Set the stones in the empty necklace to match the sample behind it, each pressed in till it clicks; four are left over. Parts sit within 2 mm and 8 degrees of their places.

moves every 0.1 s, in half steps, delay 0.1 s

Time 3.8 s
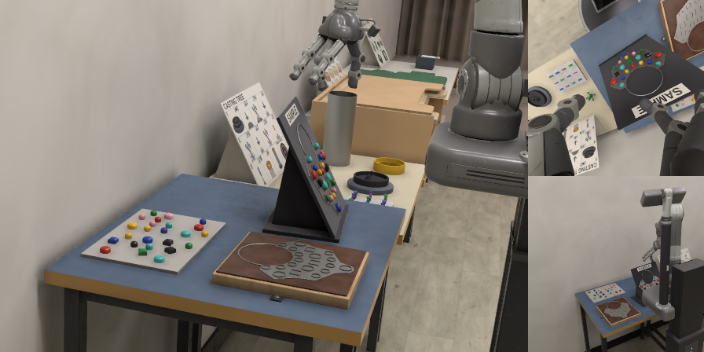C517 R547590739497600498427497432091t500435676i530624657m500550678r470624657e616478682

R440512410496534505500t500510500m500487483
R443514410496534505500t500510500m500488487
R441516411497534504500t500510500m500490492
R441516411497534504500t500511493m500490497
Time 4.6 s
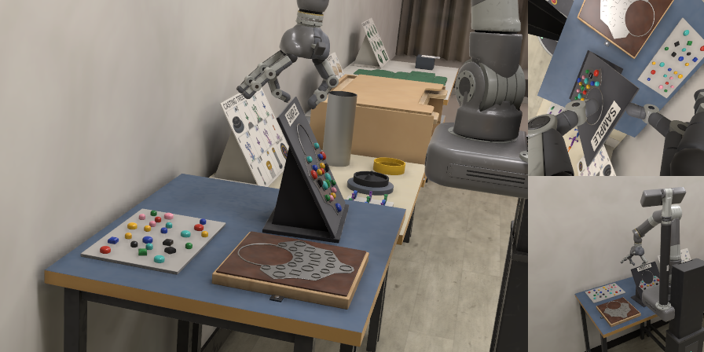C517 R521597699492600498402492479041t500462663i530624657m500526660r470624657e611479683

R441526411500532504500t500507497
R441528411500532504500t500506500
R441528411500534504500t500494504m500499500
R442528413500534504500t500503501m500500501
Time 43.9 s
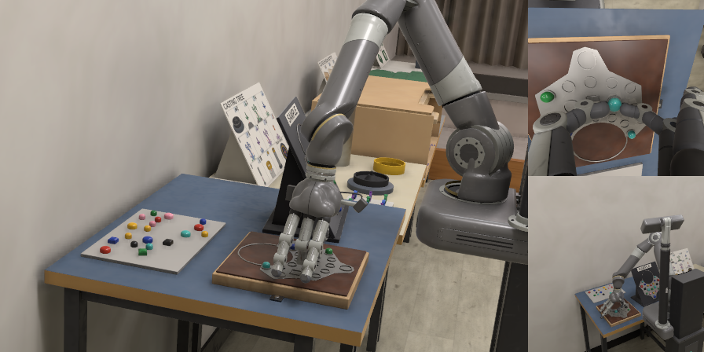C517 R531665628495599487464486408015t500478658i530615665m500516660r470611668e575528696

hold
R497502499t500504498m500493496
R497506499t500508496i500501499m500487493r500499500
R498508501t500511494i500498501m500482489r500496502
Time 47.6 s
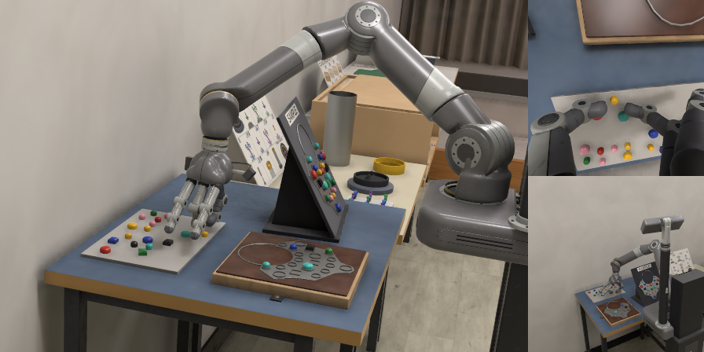C517 R475668677495599488464487408025t500474658i530623659m500523660r470624657e560554720

R500524500m500495500
R498524501t500505500m500495500
R499514498t500504500m500495500
Rt500503500m500495500
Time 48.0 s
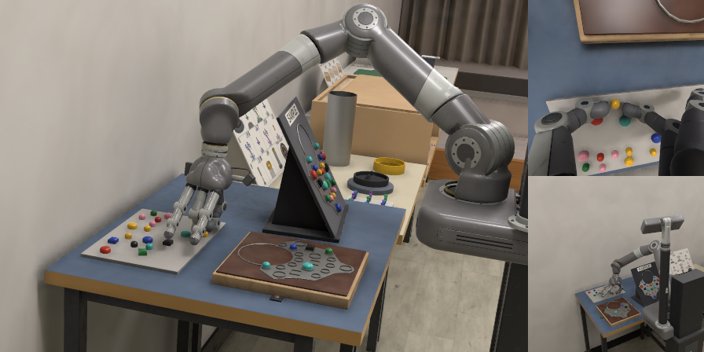C517 R475671677495599487464486408017t500478658i530622659m500519660r470624657e558556720

R500502500t500503500m500495500
Rt500504500m500495500
Rt500504500m500495500
Rt500500499i500502498m500498499r500500501
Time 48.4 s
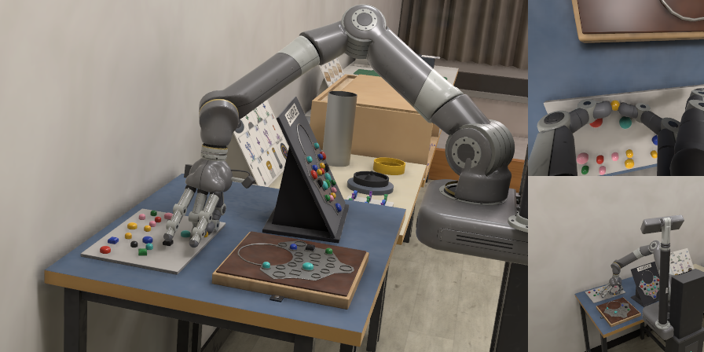C517 R475672677495599487464486408009t500482659i530622660m500514661r470624657e558556720

Rt500501498i500499500m500497497r500495504
R500500500i500498502r500493506
R502488499i500498502m500497498r500492506
R504474498500502500500t500501499r500493505
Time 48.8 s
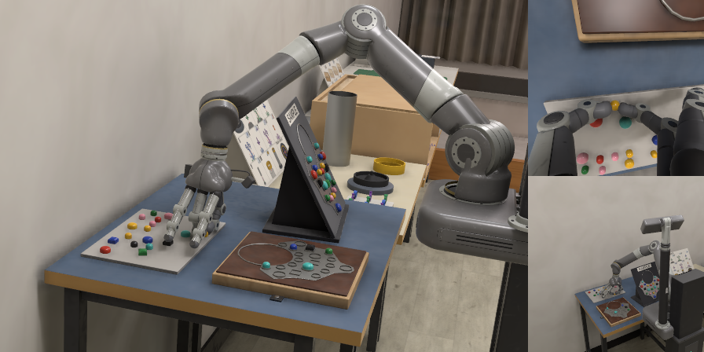C517 R475672677495599487464486408009t500481658i530618663m500514660r470620660e558556720

R516462487500506500500i500499500r500494505
R529456474500508500500
R549456455500514500500i500498501r500497503
R565464437500520500500i500494504r500498501e536446475
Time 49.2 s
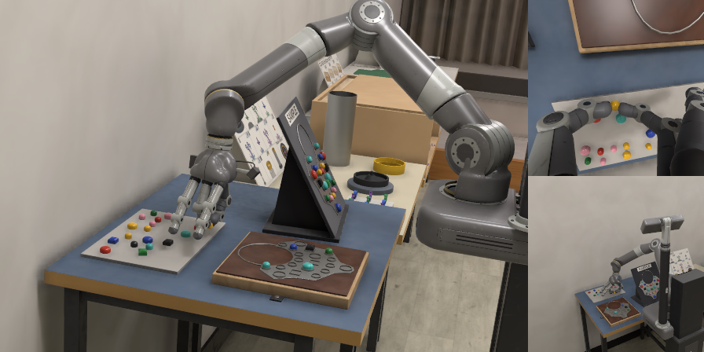C517 R478665674494599487461486409009t500481658i530616664m500514660r470613666e562550719

R572474431501522497500r500501499
R575482432499522498500
R574490430499522498500r500499500
R576494429500524500500
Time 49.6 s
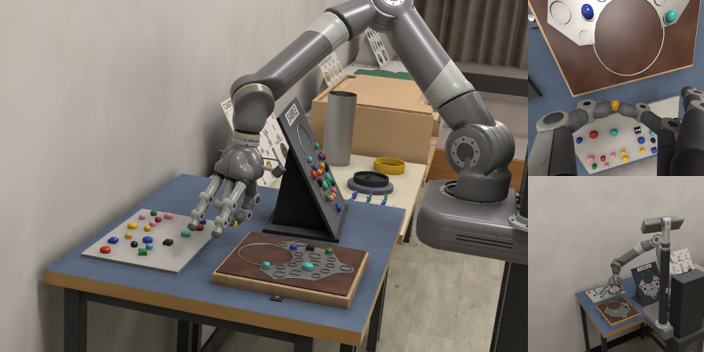C517 R493659660492599488446486417009t500481658i530611667m500514660r470613667e571538711

R576498429499524498500
R574502430499522498500
R572508434499520498500e518472452
R568514436499520498500e513478455
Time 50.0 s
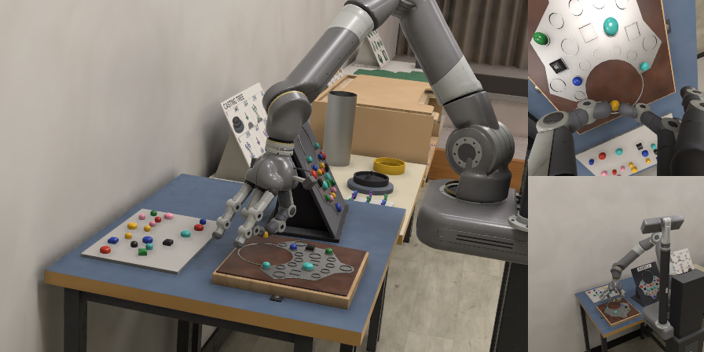C517 R510658644490599490432486428009t500481658i530611668m500514660r470610668e577528699

R557520448500518500500e506486459
R542524463500512500500
R523524479497506499500
R509520491
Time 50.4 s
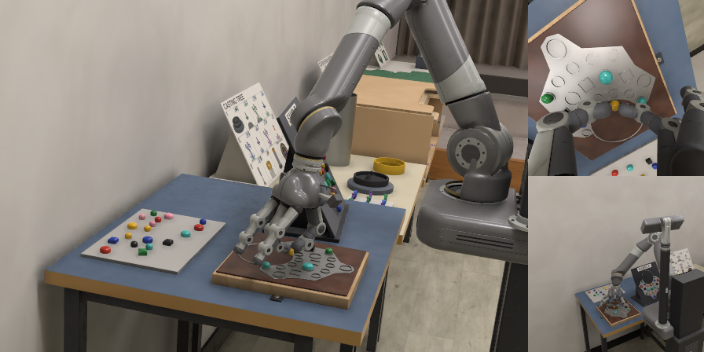C517 R523662633489599492423486437009t500481658i530611668m500514660r470610668e579525690

R502512499
hold
hold
hold
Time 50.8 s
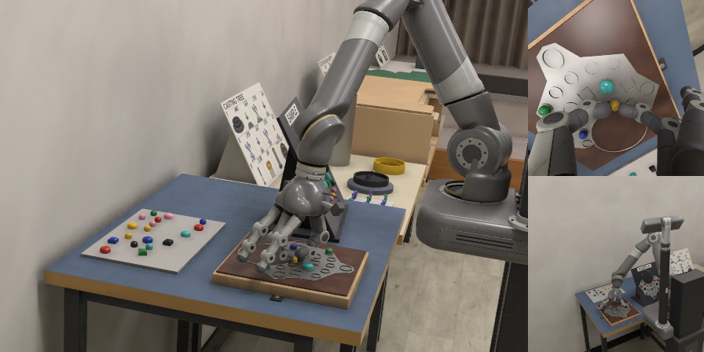C517 R524665632489599491423486438009t500481658i530611668m500514660r470610668e577526689

hold
R497504499t500503499i500501500m500495498r500501500
R496508500t500506497i500499500m500489494r500500501
R497510499t500510495i500495503m500483490r500496503
R500512500502500499500t500512493i500493504m500481488r500494504
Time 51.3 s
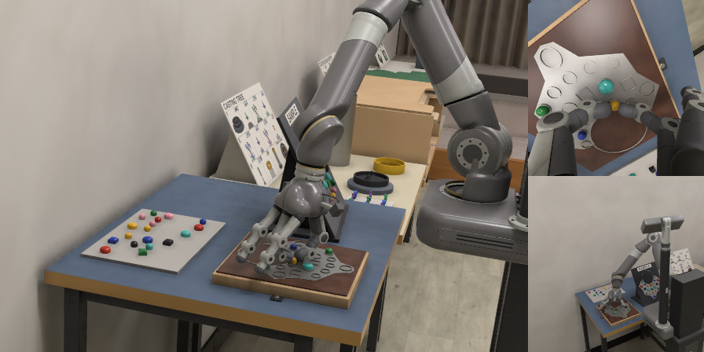C517 R523666632489599491423486438008t500481658i530611668m500513660r470612667e576526689

R500514500504500495500i500492505r500494503
R500520500507500492500t500512494i500492505r500494503
R500520500t500512494i500492504r500494503
Rm500480490r500493504
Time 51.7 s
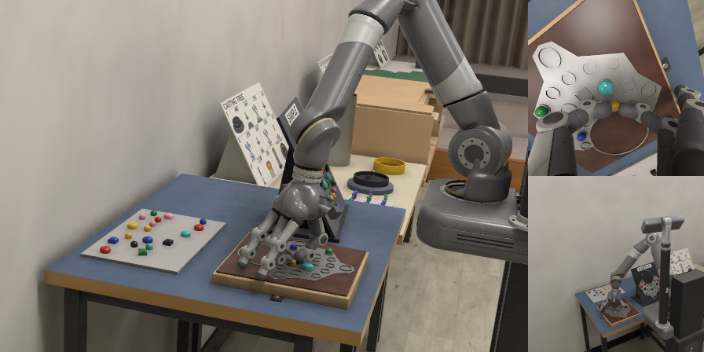C517 R523667632492599494422490438009t500482657i530602673m500514659r470604672e573528688

hold
Ri500494503r500494503
R500516500t500509496i500496502m500485493r500497501
R500506500t500503499i500499501m500494498r500499500
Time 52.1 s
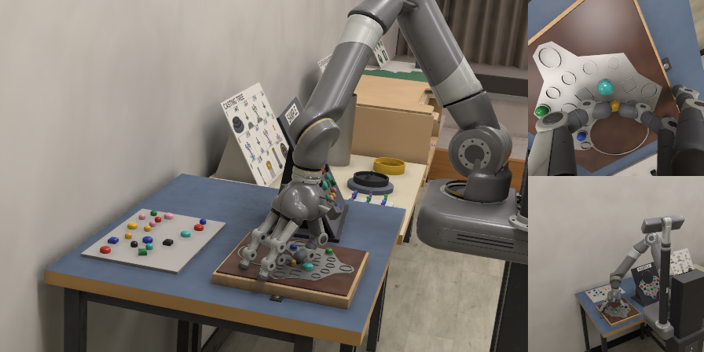C517 R523667631492599494422490438009t500481657i530600674m500514659r470600674e573528688

R496492500t500499500i500501500m500501500r500501500
R478476505501504497500t500498500m500502500r500501500
R454462508500508500500t500496500m500504500
R427464511500512500500t500495499i500504497m500508500r500504498
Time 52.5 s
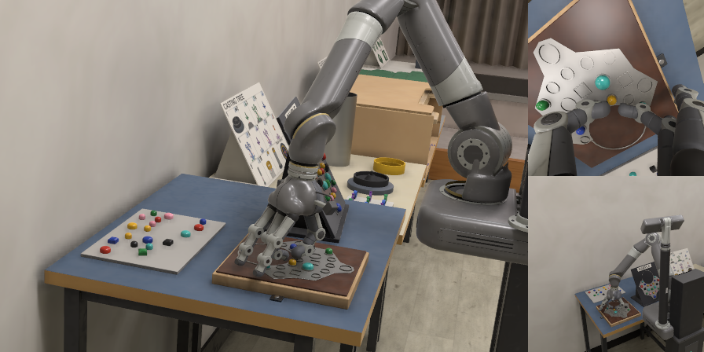C517 R520664632493600494421491439012t500479658i530601674m500514659r470601674e574527689

R407474516500516500500t500495500i500513491m500509501r500513491
R396484517498518501500i500516490r500515490
R396488517499518503500i500517489r500515489e454534508
R398492516499518503500i500511492r500511491e453538504
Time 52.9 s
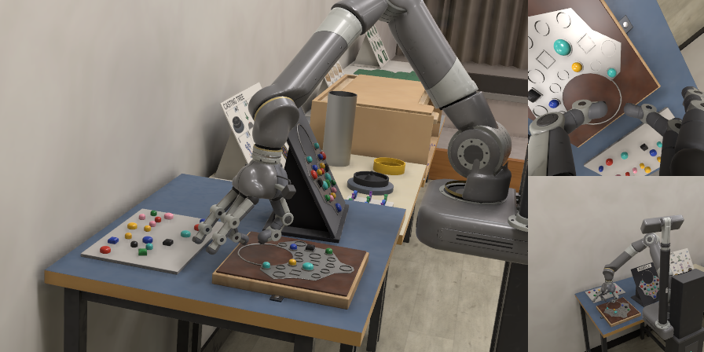C517 R499658635492599494414490450025t500474657i530615665m500523660r470614665e568531691

R396494517499518503500i500506495r500508494e453538500
R396498517500518504500i500503497r500505496e452542493
R396502517500518504500i500502498
R398506516500516504500i500502498
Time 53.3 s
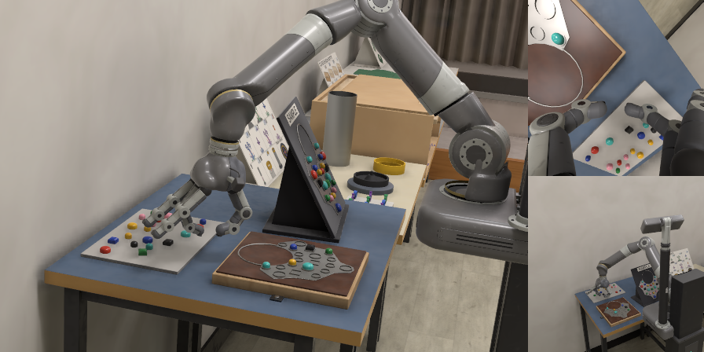C517 R477657639490599495408489462026t500474657i530622659m500524660r470624657e557540691

R398510516500516504500i500504496r500503497
R400516516500518504500
R406522515500516504500
R425530512500512504500
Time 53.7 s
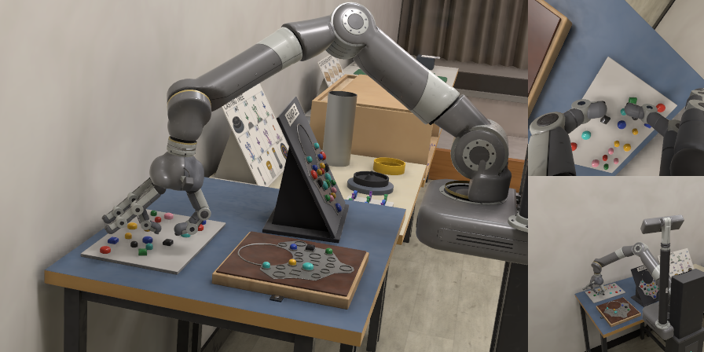C517 R454660643488599496404488474026t500474657i530622659m500524660r470622659e546553687

R448532509500508504500i500504496
R471528506500506504500
R488520502i500503497
R496510502501500502500
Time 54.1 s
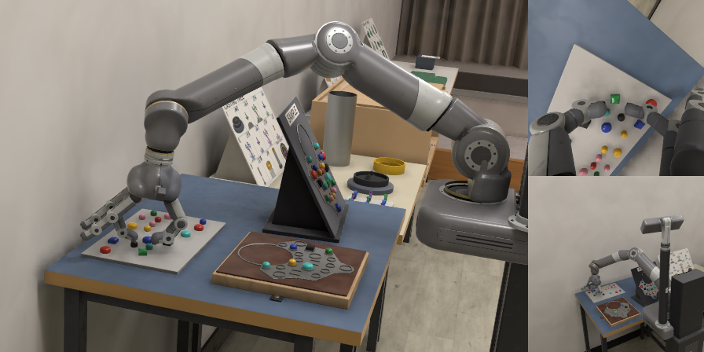C517 R444667645487599497403486480026t500474657i530622659m500524660r470622659e539563684

hold
R500500500i500503497
hold
R500502500t500504500m500496500r500502498
R499512498t500505500m500495500e495510507
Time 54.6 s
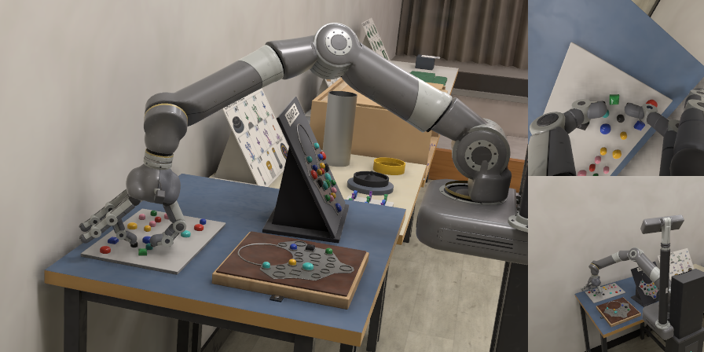C517 R444667645486599497403486480026t500474657i530621660m500524660r470622659e538564683

R499520498m500495500
R500522500t500504500m500495500
R500514500m500495500
R500506500t500503500m500495500
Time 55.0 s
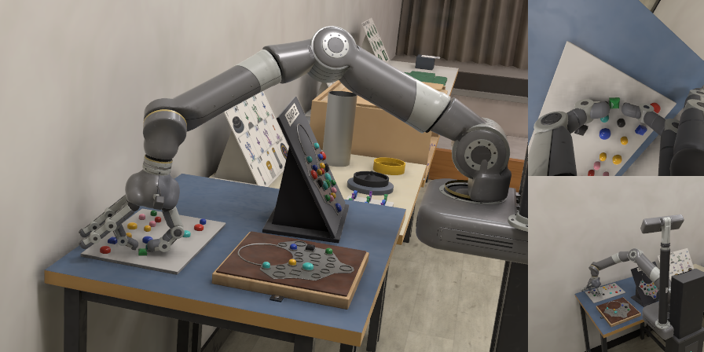C517 R444671645486599497403486480016t500478658i530621661m500518660r470621660e537566684

Rt500503500m500495500
Rt500504500m500495500
Rt500500499m500498499
Rt500501499i500501499m500497498r500500499
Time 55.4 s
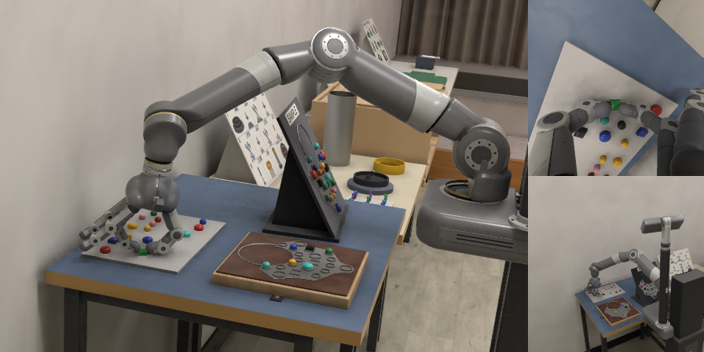C517 R444672645486599497403486480010t500481658i530621661m500514661r470621660e537566684

Ri500499501r500498501
R500498500t500503499i500498501m500496498r500498502
R502488499i500499501
R506474499i500499501r500502499
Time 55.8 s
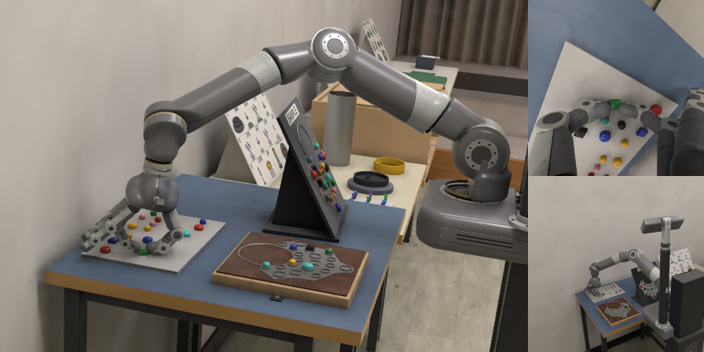C517 R444672645486599497403486480010t500480658i530618663m500513660r470616665e537566684

R523464497500502500500i500496503
R546460497500506500500i500498501
R571462493500510500500r500499501
R590466492499514498500i500498501r500497502
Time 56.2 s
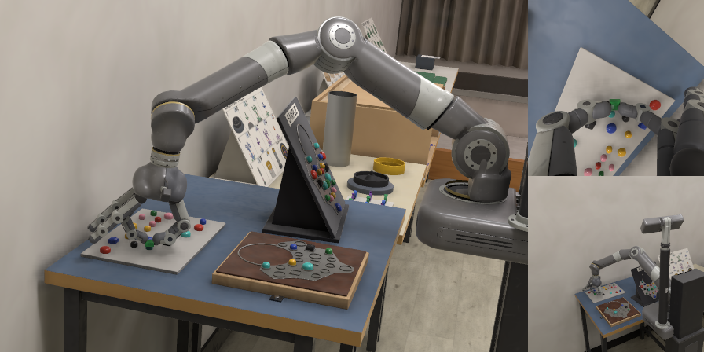C517 R449665644486599498403486482009t500481658i530615665m500514660r470617664e541559685

R602474492499516498500i500495503r500498501
R604482492499516498500e562434506
R604488492501516497500i500497502r500497502e559442501
R604490492501516497500e560444494
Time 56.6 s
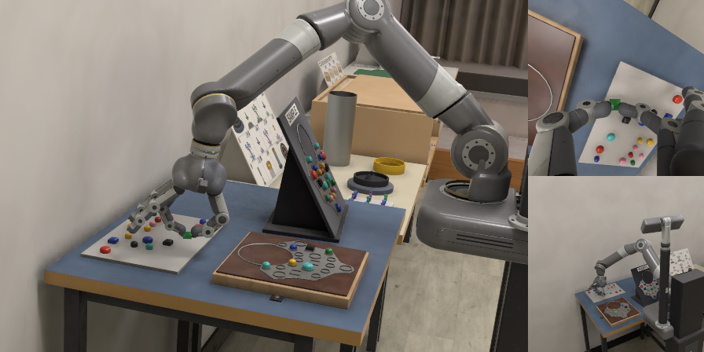C517 R470659642485599499401485493009t500481658i530612667m500514660r470615665e554542687

R605492491499516498500e560446489
R605496491499514498500e561450487
R603500490501514497500e561456482
R603502490501516497500e560460480
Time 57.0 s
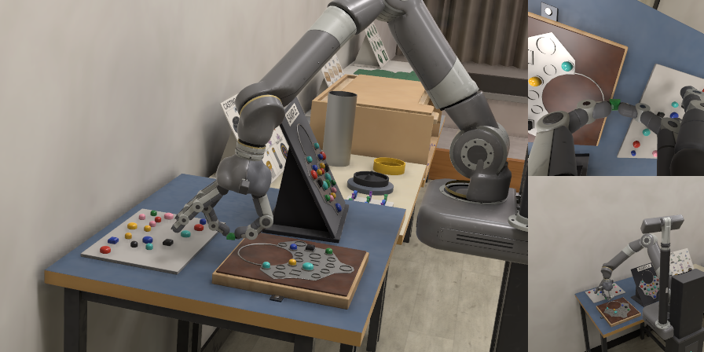C517 R493657640485599500401485505009t500481658i530611668m500514660r470612667e569530685

R605502489499516498500
R604504492499516498500
R600510493501516497500
R595516492501514497500
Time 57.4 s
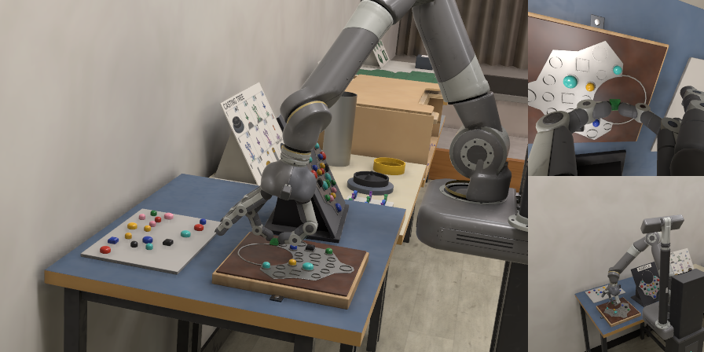C517 R516658638485599502403485517009t500481658i530610668m500514660r470611667e583521679

R577520492499510498500
R558522495499508498500
R532522497
R511520499
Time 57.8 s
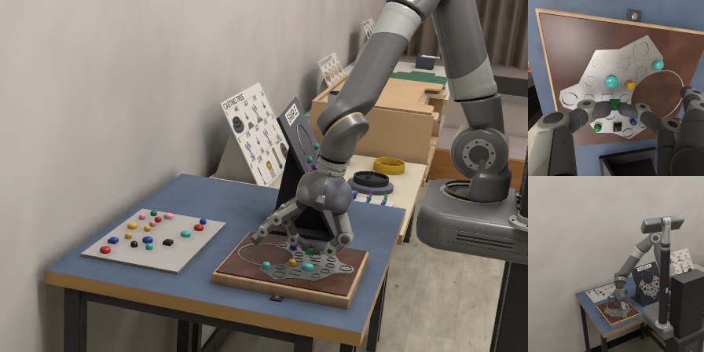C517 R534662637486599504405485526009t500481658i530610668m500514660r470611667e591517674

R502512499
hold
hold
hold
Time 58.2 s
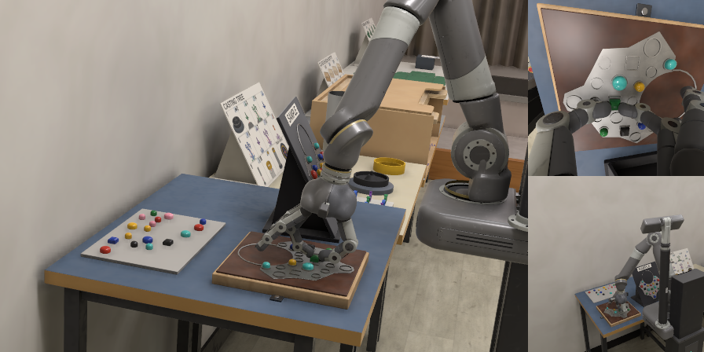C517 R535665636487599504405486526009t500481658i530610668m500514660r470611667e589518674

R498502501t500503498i500501500m500495498
R498504501t500507496i500499500m500489494r500499501
R500508500t500511494i500495503m500483490r500496502
R500512500t500512493i500493504m500481488r500494504
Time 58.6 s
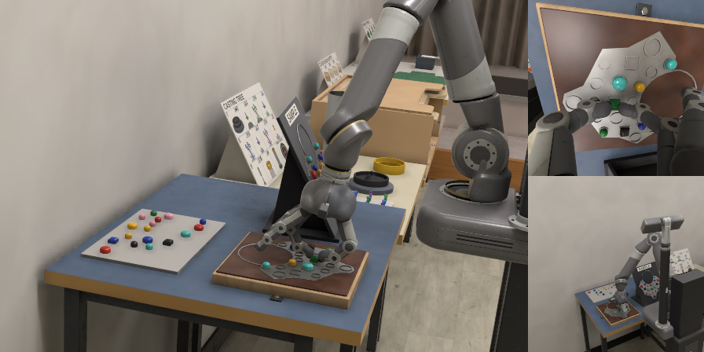C517 R535665636487599504405486526009t500481658i530611668m500514660r470611667e589518674

R498516501499500494500t500513493i500492505m500480489r500493504
R498520501497502490500i500492505m500480489r500492504
R498520501496502493500i500492504r500494503
R500518500498500496500m500480489r500494503
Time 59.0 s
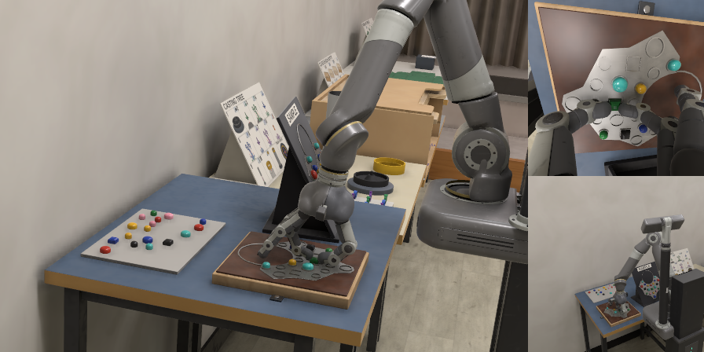C517 R535667636490599503404490527010t500481658i530602673m500514659r470603672e586519675

Ri500496502r500494503
hold
R500516500t500510496m500484493r500497502
R498504501t500503499i500499500m500494498r500499500
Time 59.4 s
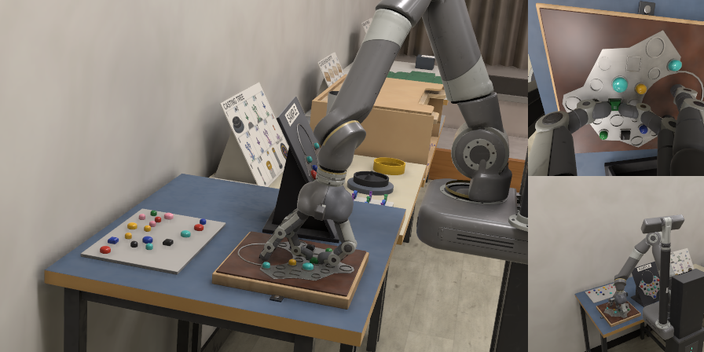C517 R535667636491600502404491527010t500481657i530599675m500514659r470599674e585520676

R496492502t500499500i500500499m500501500r500501499
R481476512t500498500m500502500
R458462524500500500500t500497499i500501500m500505500
R430464538501502502500t500498498i500503499m500506500r500502499e495504530
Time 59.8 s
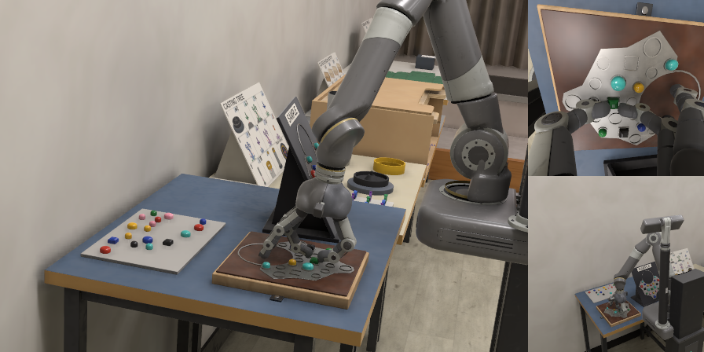C517 R534664637491600502404491527013t500477659i530598674m500514659r470599674e587519677

R416476548t500492500i500514493m500511500r500512493
R409484551501500502500t500494500i500519488r500519489
R408488552i500516489m500507501r500518488
R407492550t500498500i500512490r500512491
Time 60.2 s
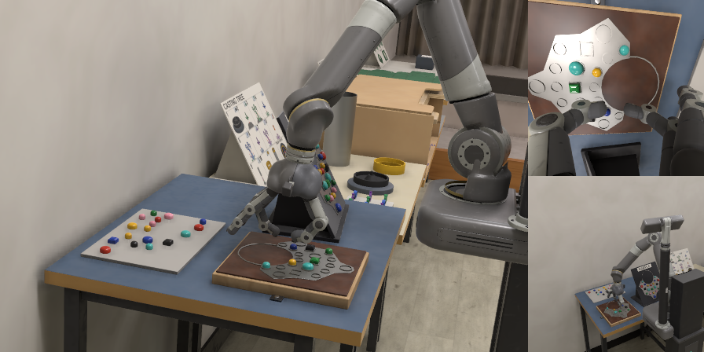C517 R516658647490600503404490527028t500473658i530611668m500524659r470611668e584521683

R408496552501502502500i500508494
R408500552502502504500i500506496
R408502552r500505496
R408506552502500504500i500501499r500505496e452540529
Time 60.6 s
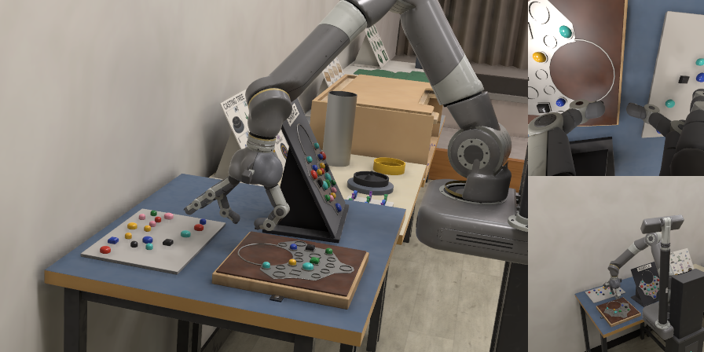C517 R496657658490599503404489528033t500471657i530624658m500527660r470619662e573528690

R409510551500500504500r500505496e452542529
R411516550500500504500e451546523
R417522545502500504500e451548518
R432530535502502504500
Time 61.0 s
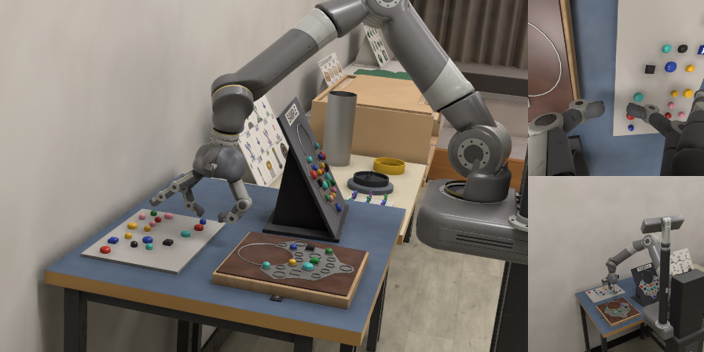C517 R476659670488599503405488528033t500470658i530625657m500527660r470624658e562538696

R453532527
R473528514
R488520504
R497510499
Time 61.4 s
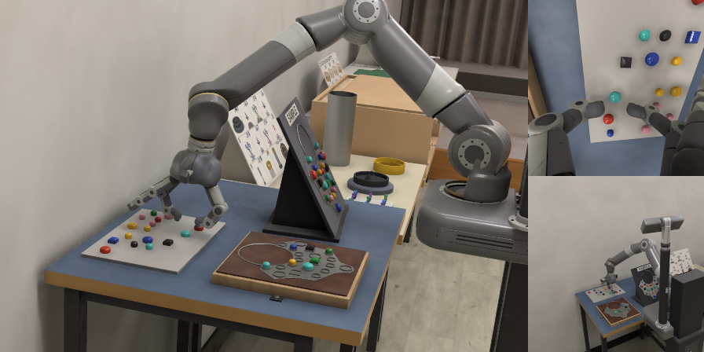C517 R465666676488599504405487528033t500470658i530625657m500527660r470625657e554546698

hold
hold
R500500500
R500502500t500504500m500496500
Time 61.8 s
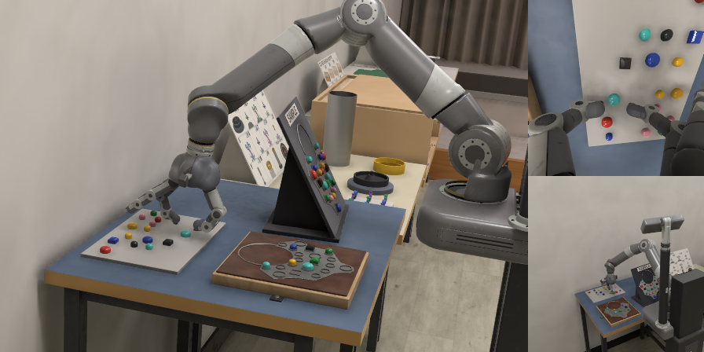C517 R464667676487599504405487528033t500470658i530625657m500527660r470625657e553547698

R500514500t500505500m500495500
R498524501m500495500
R498524501t500504500m500495500
R500516500m500495500
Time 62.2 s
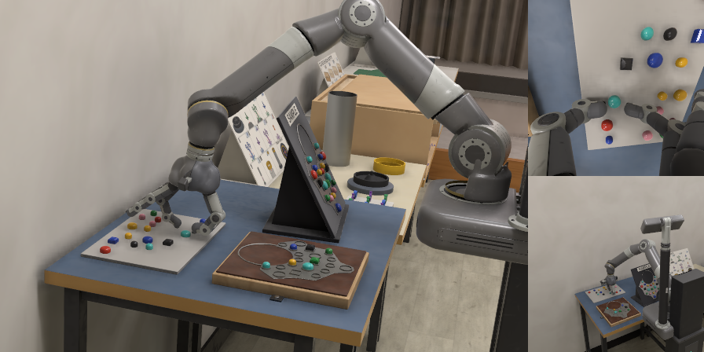C517 R464670676487599504405486528025t500474658i530625657m500522660r470625657e552548698

Rt500503500m500495500
Rt500503500m500495500
Rt500504500m500495500
Rt500501500m500498500
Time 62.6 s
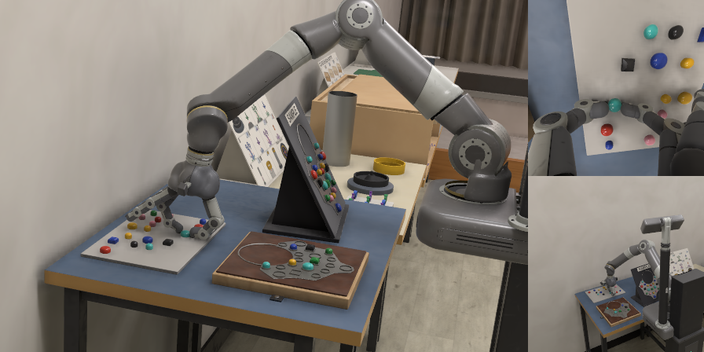C517 R464672676487599504405486528016t500477658i530625657m500517660r470625657e551549698

Rt500501499i500498502m500497498r500498502
Ri500494505r500494505
R500500500t500502499i500493506m500495498
R500488500i500494505r500495504
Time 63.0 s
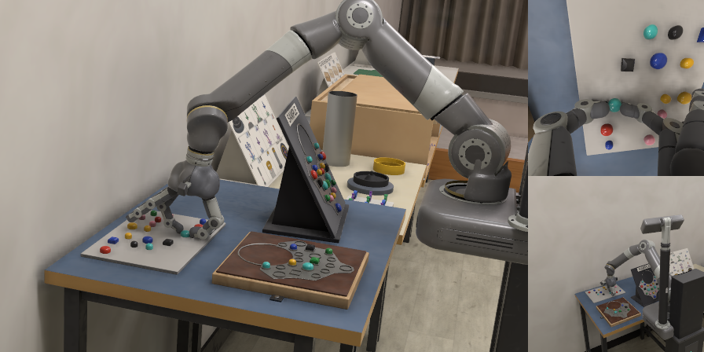C517 R464672676487599504405486528015t500478658i530621660m500516660r470621660e552549698

R504474498i500494505r500494505
R520462492m500496498r500493505
R541458483i500498502r500495503
R563460474
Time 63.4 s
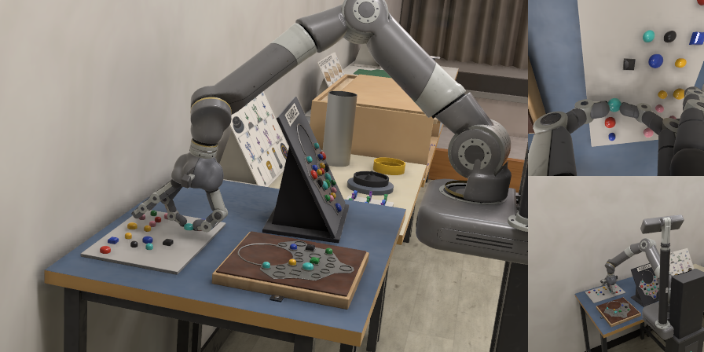C517 R467666675487599504405486528015t500478658i530615665m500516661r470613666e554545697

R581466465500500500500i500502499r500498501e557444489
R593476461e561446487
R594482460
R594488460i500499500
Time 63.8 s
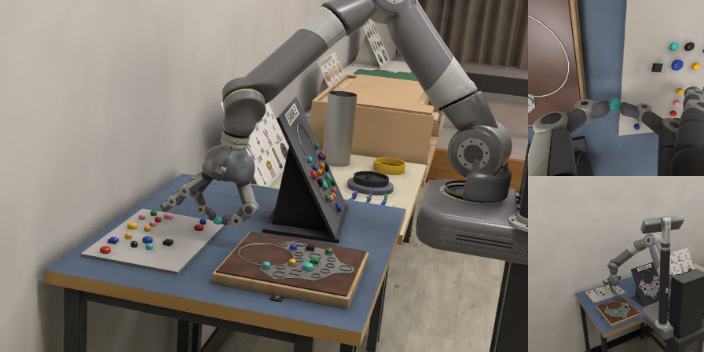C517 R485659667486599504405485528015t500478658i530616665m500516661r470611667e567533694

R594492460
R596496459i500496502
R596498459i500496503
R594502460
